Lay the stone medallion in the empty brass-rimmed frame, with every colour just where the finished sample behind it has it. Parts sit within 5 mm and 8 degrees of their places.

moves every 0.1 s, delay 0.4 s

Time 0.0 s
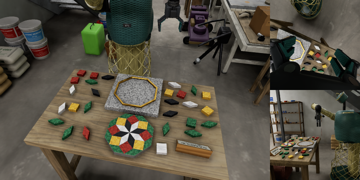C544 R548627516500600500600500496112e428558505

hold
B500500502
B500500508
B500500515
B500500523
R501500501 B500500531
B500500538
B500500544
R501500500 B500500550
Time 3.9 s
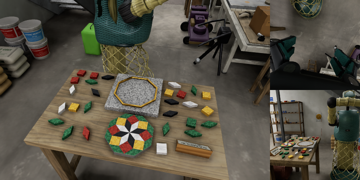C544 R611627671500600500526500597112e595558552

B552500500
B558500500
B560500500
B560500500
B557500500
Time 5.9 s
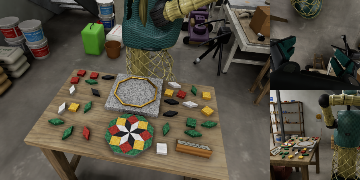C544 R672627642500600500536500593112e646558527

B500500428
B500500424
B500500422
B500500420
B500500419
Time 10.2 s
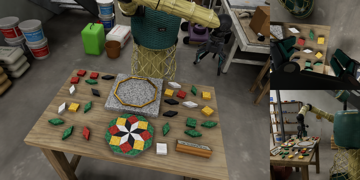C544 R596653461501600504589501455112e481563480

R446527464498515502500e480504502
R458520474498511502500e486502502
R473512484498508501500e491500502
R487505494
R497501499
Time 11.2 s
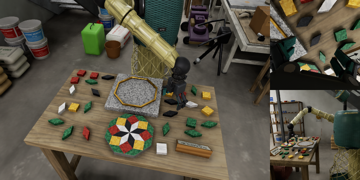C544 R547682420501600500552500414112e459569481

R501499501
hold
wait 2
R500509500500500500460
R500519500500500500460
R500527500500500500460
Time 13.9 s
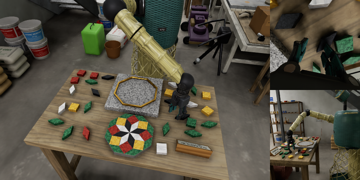C544 R555703416500600500556500417054e470582474

hold
hold
hold
R499500501501500502529
R498492501
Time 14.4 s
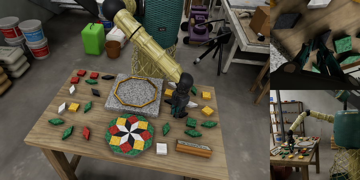C544 R555703416502600499556498417024e469582474

R499482500
R501478501
R501487501
R500499500
hold
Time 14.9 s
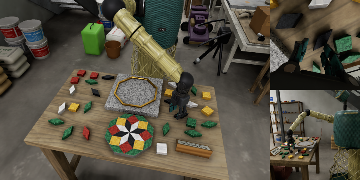C544 R555701416500600500556499417054e469581474

hold
hold
hold
hold
hold
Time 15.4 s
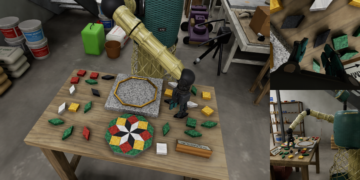C544 R555697417500600500556500417054e468579475

R500500500
hold
R500501500
hold
R500500500
hold
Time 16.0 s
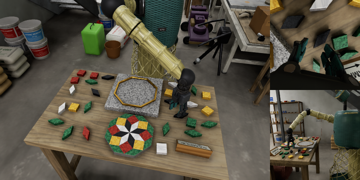C544 R555696417500600500556500417054e468579475

hold
R501500500500503500500
R503500500500507500500
R504499500500510500500
R505499500500513500500
R505500501500515500500e511493501
R505500501500516500500
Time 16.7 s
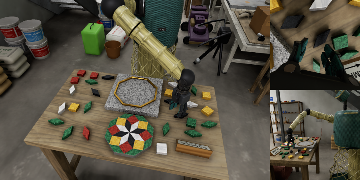C544 R555697416500600500555500416054e469579475

R506500500500517500500
R507500501500517500500
R506500501500516500500
R506499500500516500500
R506499500500516500500
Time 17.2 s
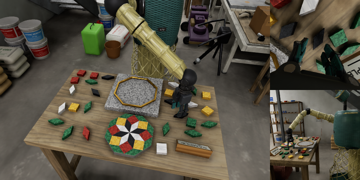C544 R557697417500600500532500405054e473576475

R505500501499515501500
R504500501499513500500
R504500501500511500500
R503500500500508500500
R502500500500505500500
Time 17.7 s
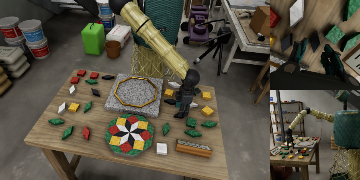C544 R561697417500600500500500400054e478574475

hold
hold
hold
hold
hold
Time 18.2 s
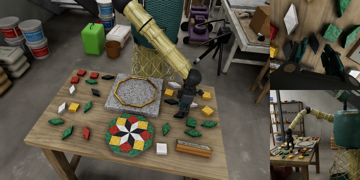C544 R563697417500600500482500402054e482573476

R500504500
R499510500e504503499
R498514501500501500500
R499514501
R499512500
R500509500
R500505500
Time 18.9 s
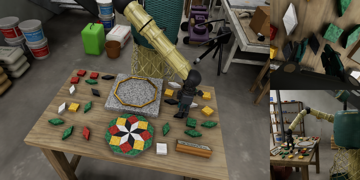C544 R562699417500600500482500402054e482574476

R500502500
hold
R500500501500500500471
hold
R501500500
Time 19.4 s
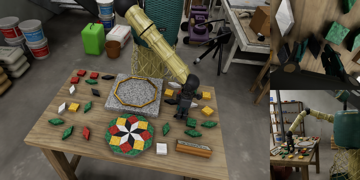C544 R562705417500600500481500402054e483577474

hold
R500500500
hold
hold
hold
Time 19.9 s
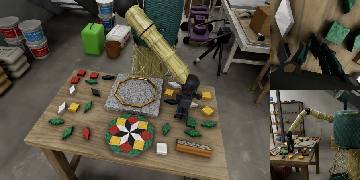C544 R562705417500600500481500402034e483577474

R500490500
R499480501
R492470505500504500500
R484467509500509500500
R476474513500513500500e482471514
R472483515501516500500e483474514
R473490514501517500500
R475493514501518501500
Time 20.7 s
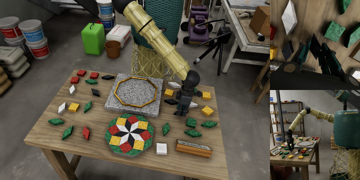C544 R561697418500600500478500402034e480572477

R477494513500518500500
R478496512500518500500
R478497512500518500500
R478497511500518501500
R479498511501518501500e497485511
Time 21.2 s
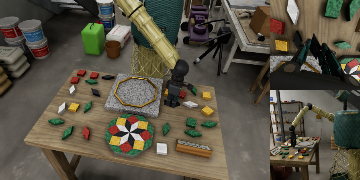C544 R547688425500600500450500413034e471558484

R480498512501517500500
R480499512500517500500
R479498511500518501500
R479499511500518501500
R480500511500518500500
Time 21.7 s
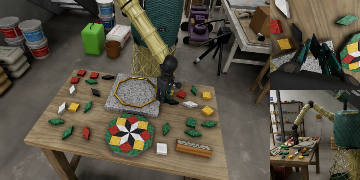C544 R534687431500600500424500435034e466550490

R479500512500518500500e498487510
R478500512500517500500e500486511
R478500513500517500500e499488511
R477500512500518501500
R475502513501518501500
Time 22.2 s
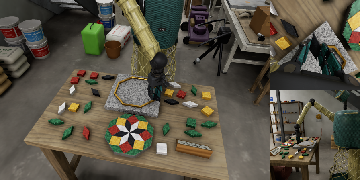C544 R523687438500600500406500465034e463543496

R475502513500516500500
R477502513500514500500
R480502512500512500500
R484502509500508501500
R489502506500505501500
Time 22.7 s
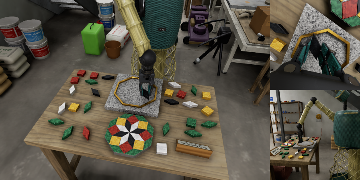C544 R510688444500600500400500499034e462536502

R495500503500503500500
hold
hold
R500500500
hold
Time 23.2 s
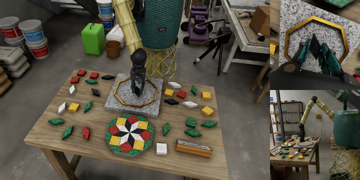C544 R499689450500600500402500518034e460533506

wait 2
R502502498
R503506497
R502511498500501500500
R501514500
R500512500
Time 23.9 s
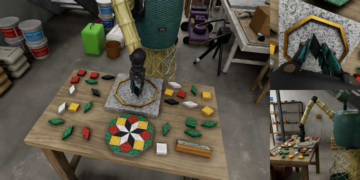C544 R499689450500600500402500519034e459533506

R500508500e508504495
R501504501e507502497
R501502501500500501510
R500500501500500500506
R500500500
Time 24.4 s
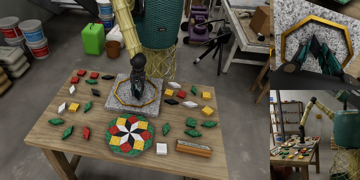C544 R499695449500600500402500520034e461536502

hold
hold
hold
hold
R504492502500499501500
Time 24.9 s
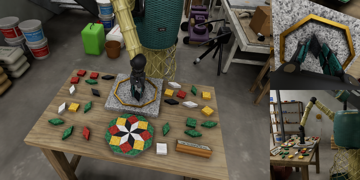C544 R499696449501600500402500520040e463537501

R510486506500497501500
R523486513500492500500
R535490518500488500513
R540495521500485500500
R542498522501483500500e522496500
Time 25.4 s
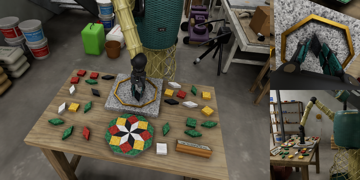C544 R501694449500600500402500519040e464536502

R540500521501482500500e521498498
R537501520500482499500e519500498
R536502519500482499500e519501497
R536502519500482499500e519502497
R537503519500482500500e520503496
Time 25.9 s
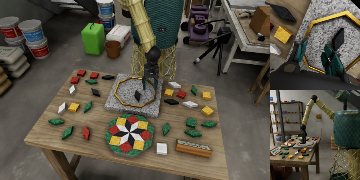C544 R520691460499600500400499492053e473532504

R537504520501482500500e522504496
R538505521501482499500
R539506521500483499500
R535507519500486500500
R530507516500490500500
